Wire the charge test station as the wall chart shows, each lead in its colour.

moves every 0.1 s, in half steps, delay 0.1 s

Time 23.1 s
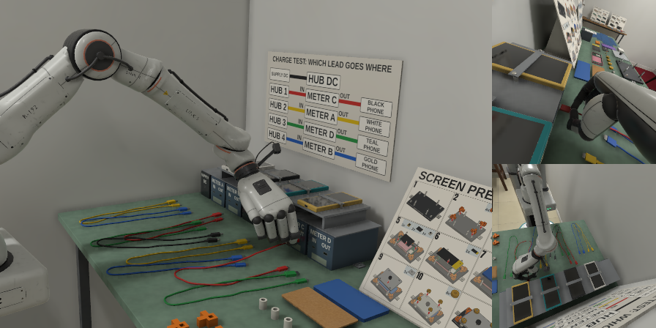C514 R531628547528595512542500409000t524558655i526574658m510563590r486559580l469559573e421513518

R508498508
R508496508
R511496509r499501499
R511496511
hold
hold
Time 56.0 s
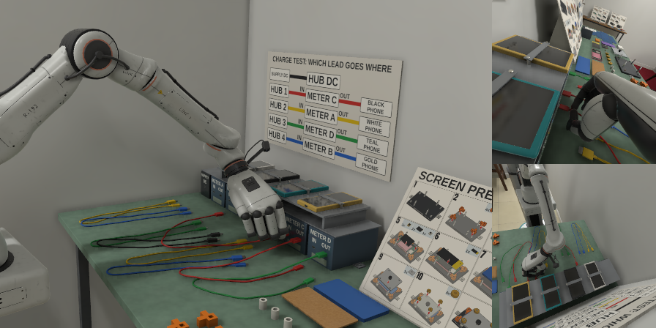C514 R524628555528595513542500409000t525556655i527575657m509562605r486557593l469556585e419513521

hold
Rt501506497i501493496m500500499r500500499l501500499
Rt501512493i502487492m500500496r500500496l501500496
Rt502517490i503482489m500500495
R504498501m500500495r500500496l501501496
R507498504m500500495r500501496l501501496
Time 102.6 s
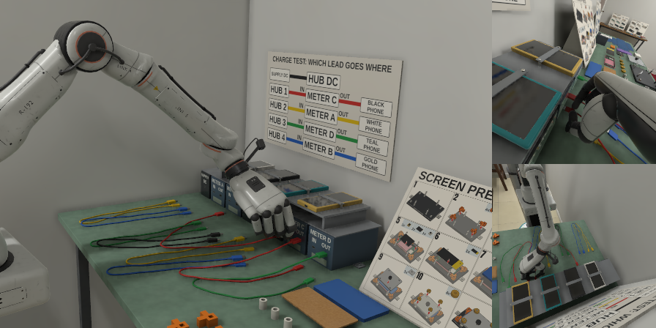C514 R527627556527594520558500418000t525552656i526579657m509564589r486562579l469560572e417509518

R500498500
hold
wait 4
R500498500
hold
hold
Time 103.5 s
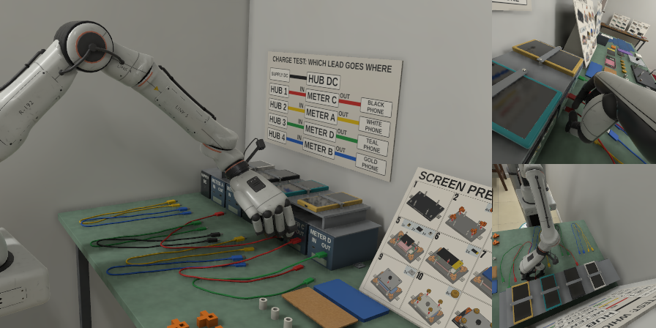C514 R527627556527594520558500419000t525552656i526579657m509564589r486562579l469560572e417509518

hold
R501496502
R503496503
R505496503
R507498502t501510495i502491496
R505498503t501512494i502490495
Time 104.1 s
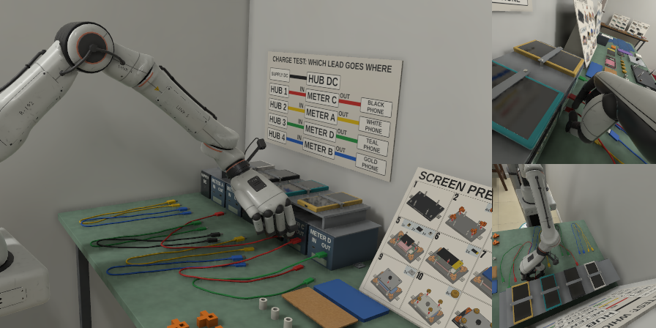C514 R528627557527594520558500419000t524552656i526579657m509564589r486562579l469560572e418510518

Rt502514493i502488494
Rt502515492i502486492
Rt503517491i503485491
Rt504519489i504482489
Rt504520489
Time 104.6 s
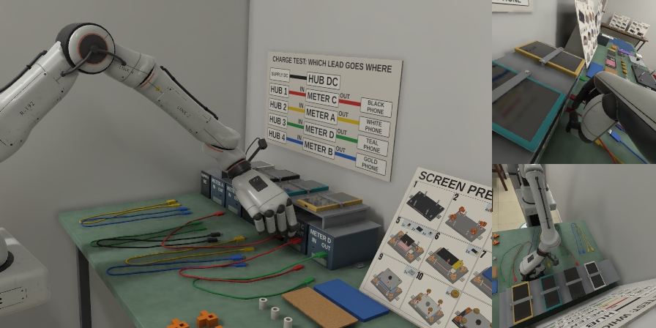C514 R528627557527594520558500419000t523552655i526580658m509564589r486562579l469560572e418510518

R498496499i504481489
R495496497
R493496496t504519490i504483490
Rt503514493i503487493m500500499
Rt502510495i499491495l500500499
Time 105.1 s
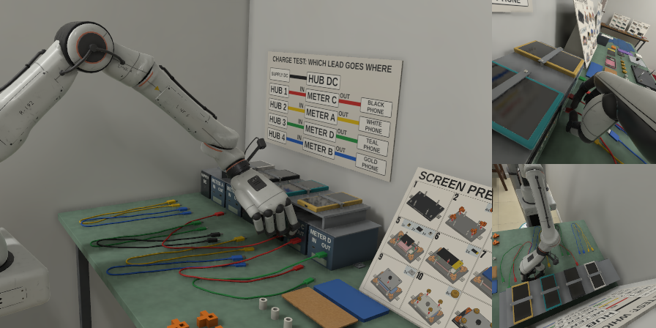C514 R527627557527594520558500419000t524553655i533578658m509564589r486562579l469560572e417509518

hold
Rl501500500
Rl501500501
Rm500500501
hold
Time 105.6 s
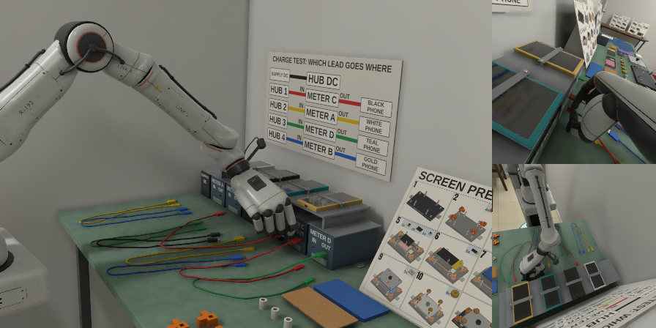C514 R527626557527594520558500419000t523552655i526580658m509564588r486562579l469560572e417509518

R499498498
R502498499
R505498503
R505498505
R505498505
Rt503511495i501489494
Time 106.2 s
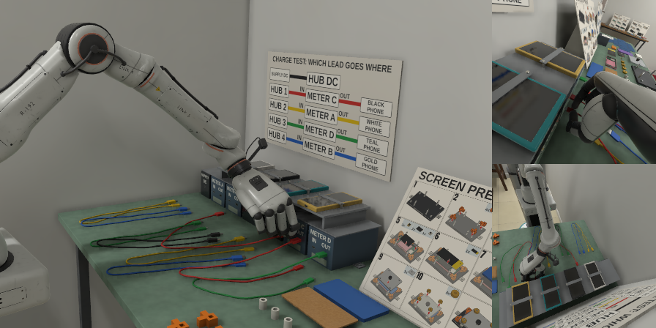C514 R528627557527594520558500419000t524552655i526580658m509564589r486562579l469560572e418510518

R502496501t503513494i502488493
Rt503515492i503486491
Rt503517491i503484490
Rt503518490i503483489
Rt504520489i504481488
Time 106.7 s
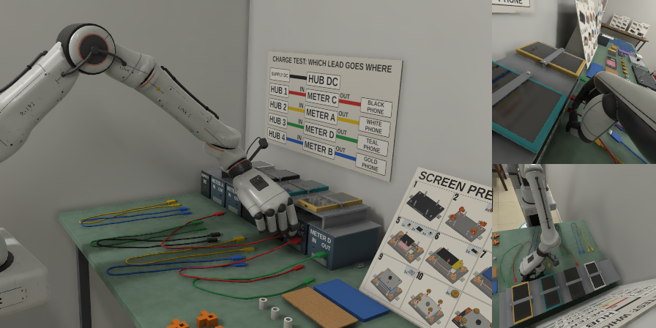C514 R529627557527594520558500419000t524552655i526580658m509564589r486562579l469560572e418510518

hold
R501496502
R502496506
R501496504
R504496501
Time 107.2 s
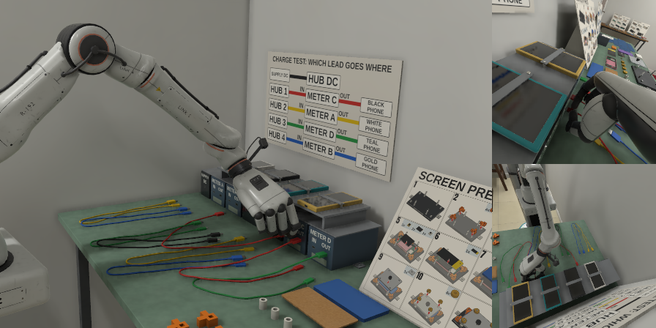C514 R529626557527594520558500419000t525553655i527580658m509564589r486562579l469560572e418510518

R503496503
R502498506
R502498506
R505496503
hold
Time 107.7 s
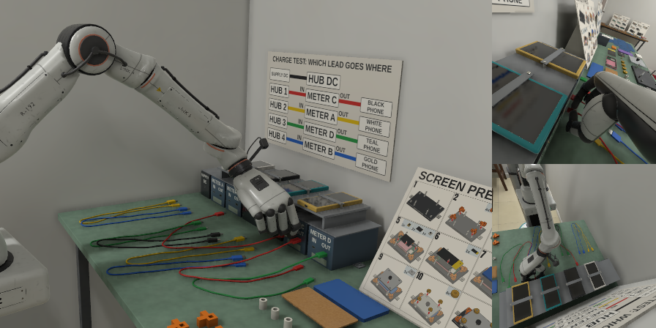C514 R529626557527594519558500418000t524553655i527580658m509564589r486562579l469560572e418510518

R502496508
hold
R504498505
R503498503
hold
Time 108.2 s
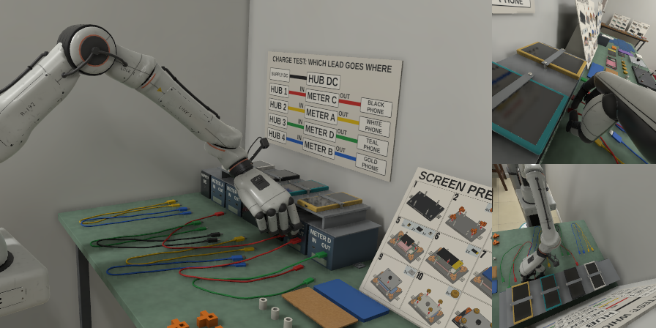C514 R529626558527594520558500418000t524553655i527580658m509564589r486562579l469560572e418511519

hold
hold
hold
hold
hold
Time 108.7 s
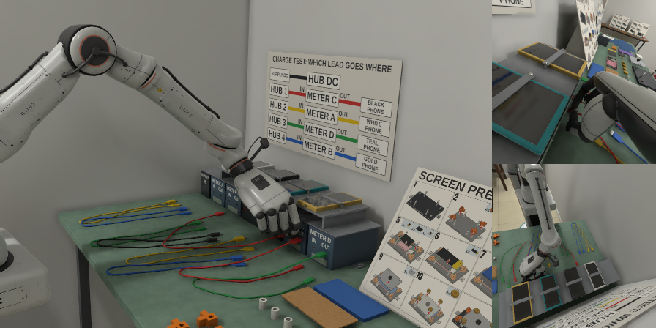C514 R529626558527594520558500419000t524553655i527580658m509564589r486562579l469560572e418511519

hold
R501498502500508500500
R501498502500516500500
R501498502500518500500
R501498502499516498500
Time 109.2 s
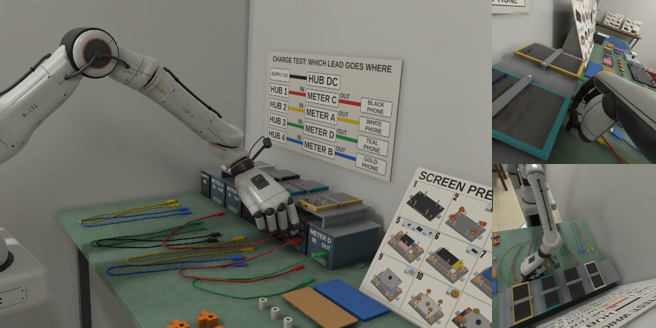C514 R530626558528594517552500414000t524553655i527580658m509564589r486562579l469560572e419512520

R501498502499510498500
hold
R502498499
hold
Rt506518490i502480487
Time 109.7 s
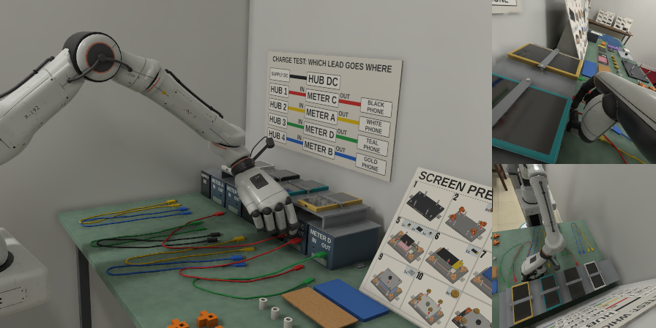C514 R530626558530594515546500411000t523553655i527580658m509564589r486562579l469560572e420514522

hold
R502498501
hold
hold
hold
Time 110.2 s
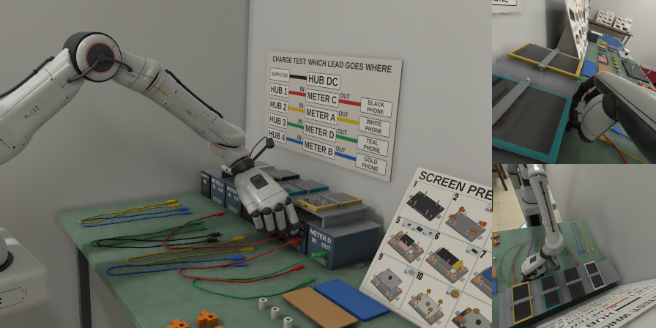C514 R530627558530594515546500411000t524553655i529579658m509564589r486562579l469560572e420514522

hold
hold
hold
hold
Rt506518491i501480486
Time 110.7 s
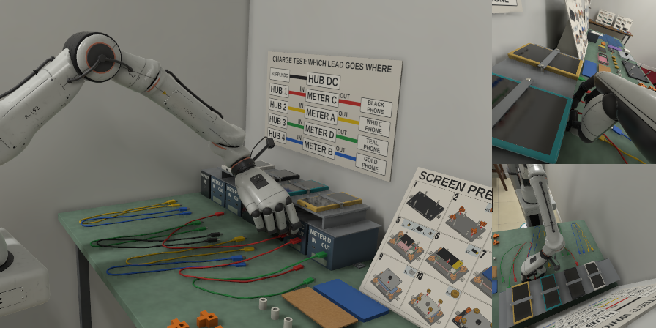C514 R530626558530594515546500411000t524554655i529579658m509564589r486562579l469560572e420514522

Rt506517491
R499500496t503509496i500490494
R497500490t499501499i503499500
R497498490t498501499i503502501
Rt499500499i502503501
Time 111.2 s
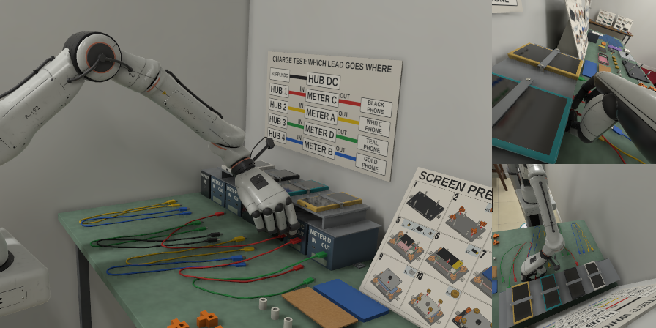C514 R530627558530594515546500411000t524552655i528579658m509564589r486562579l469560572e420514521

R492500492501502502500t500498499i501504500
R480504489501504502500t500496499i501504500
R473504485499506502500t500495500i499505499m500498507r500499502l500499502
R473506485499506504500t500497500i498503499m500497510r500497509l501497508
R480504489499506504500t500499500m500498511r500498506l501498506
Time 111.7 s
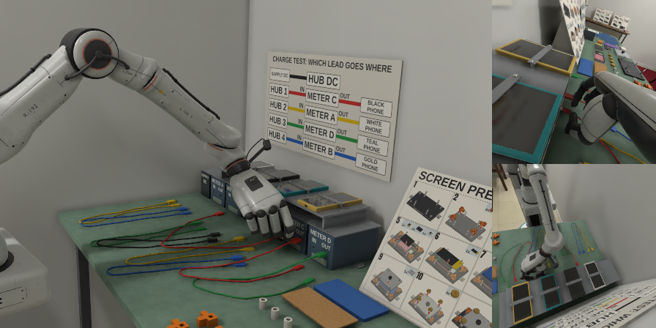C514 R525628555529595514543500410005t524548654i529585658m509562593r486561580l469559573e419512521

Ri497500499m499500509r500497509l501498508
Rr500498507l501499506
Rm500501504l501498504
Rr500500503l500500502
R498502501498500499500m500500501l500500501
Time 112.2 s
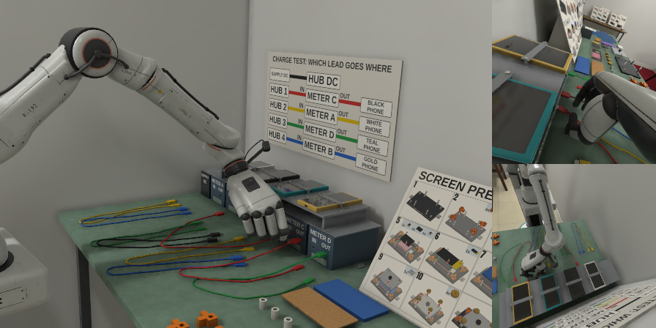C514 R524628554528595513542501409005t524547654i525586657m509562605r486557593l470555584e418512521

R500506506495500495500
R499510511493498496500
R499510511491498496500
R503506510491500496500
R507504509495500497500
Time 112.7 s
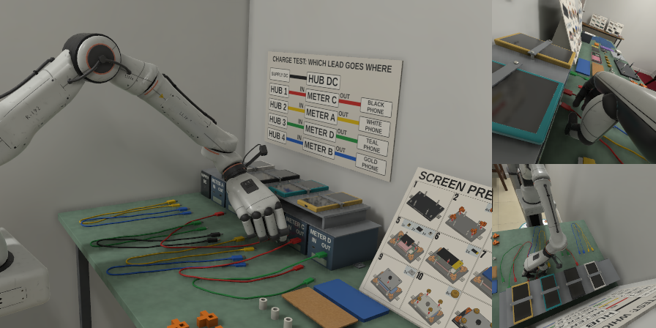C514 R524631556530595507542494410005t524547654i525586657m509562605r486557593l469556584e419515524

R510502507498500499500
R512498505
R507498502
hold
R499498498
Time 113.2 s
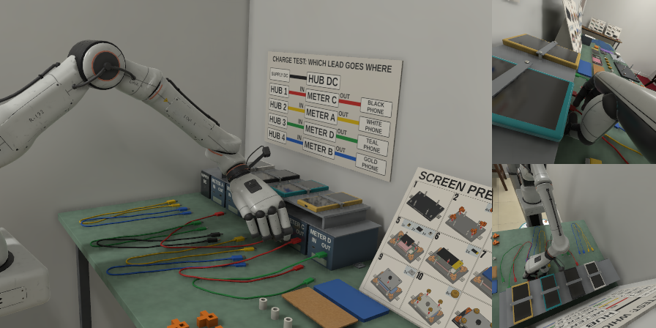C514 R526631558531595505542491410005t524547654i525586656m509562605r486557593l469556584e421519526

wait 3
R502498501
R505496503t500503500i500497500
Rt500505500i500495500
hold
Rt500503500i501495500
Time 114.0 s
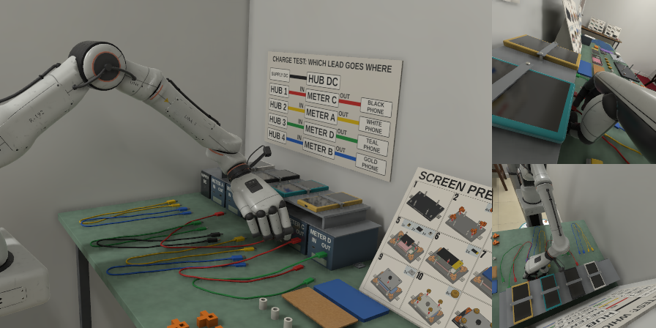C514 R527631558531595505542491409002t524550654i525584657m509561605r486557593l469556584e421519526

Rt500498500i500499499
Rt501501499i501496498m500500499r500500499l501500499
Rt501504498i501494497m500500495r500500496l501501496
hold
Rm500500495r500500496l501501496
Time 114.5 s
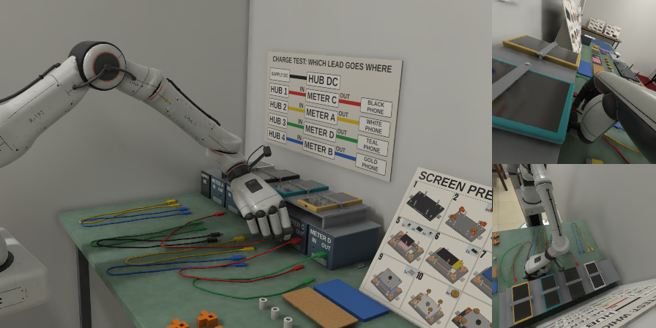C514 R527631558531595505541491409000t525551654i526582656m509561603r486557592l470556583e421519526

Rm500500496r500500496l501501497
Rm500500496r500500496l501501497
Rm500500496r500501496l500501497
Rm500500496r500501496l500500497
Rm500500496r499501496l500501497
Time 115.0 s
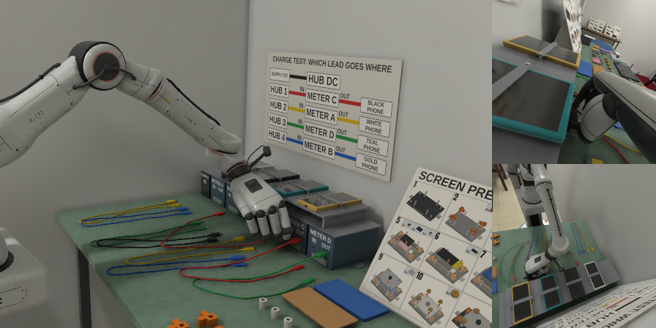C514 R527631558531595505541491409000t525552654i526581656m509562596r486558585l470558577e421519526

Rm500501496r499501496l500501497
Rt500504498i501495498
R502496499t501508497i502492496m500502499r500502499
R501494498t501509496i502490495m500501499r500502499
R503494497t501510496m500501499
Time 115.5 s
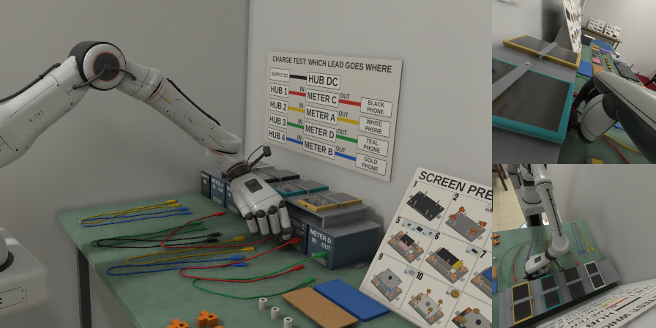C514 R527631558531595505541491409000t525552654i526581656m509563590r486559581l469559573e421519526

R503494497l500501499
Rr499501499
hold
hold
R503496497500496500500t502514494i503486493
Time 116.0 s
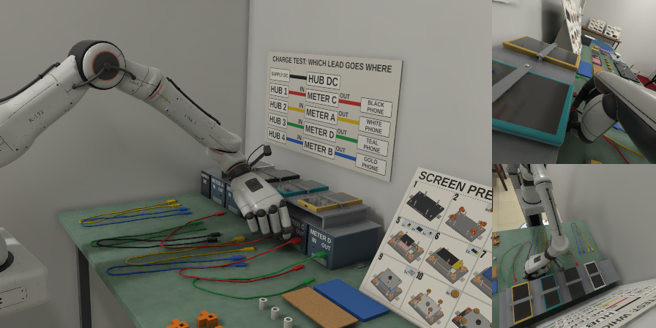C514 R527630558531595505542491410000t524552654i526580656m509564590r485561580l469560572e421519526

R503496497500492500500t502517492i503484491
R505496496500490500500t503518491i503483491
R507496496500488500500
R508496500
R511494503
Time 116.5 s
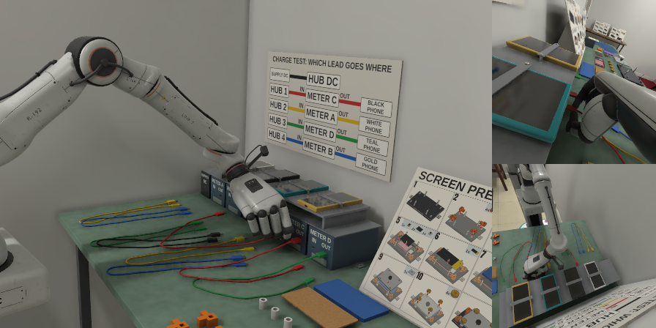C514 R527630557531595507547491412000t524553654i526579656m509564589r485561580l469560572e420517525

hold
R514496504
R514496504
hold
hold
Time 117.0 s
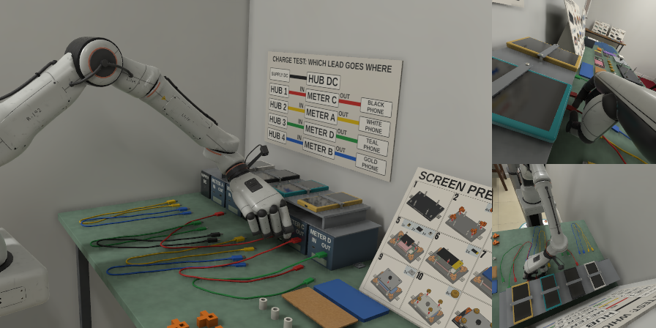C514 R527630557532595507546491412000t524553654i526579656m509564589r485561580l469560572e420517525

hold
R506498500
R501498496
R498498494498496501500
R496498493495496497500
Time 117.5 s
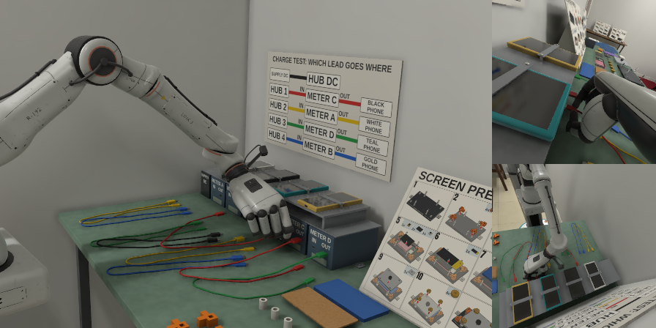C514 R527630557532595506547490412000t524553654i526579656m509564589r485561580l469560572e420516525

R496498495488496495500
R497496497483498492500t502516493i503485492m500500499r500501499
Rt502516492i503484491
Rt502517491i503483490
Rt503516492i503485491
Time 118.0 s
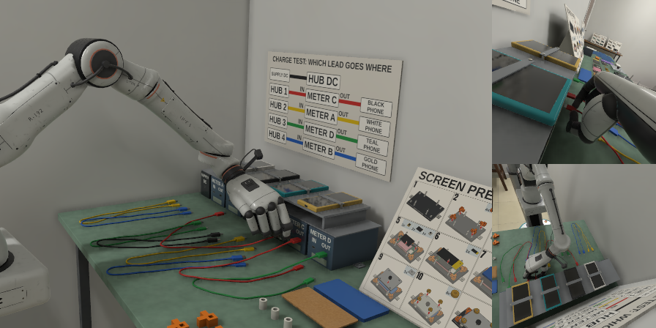C514 R527629556536593499548480414000t524553654i526580656m509564589r485561579l469560572e419518527

Rt502511495i502489494m500501499l500500499
R499500498498502501500t502507497i502493496r500501499
R499500498497508503500
R500502500496512507500m500500501l501500500
R500500500497508505500i501492496
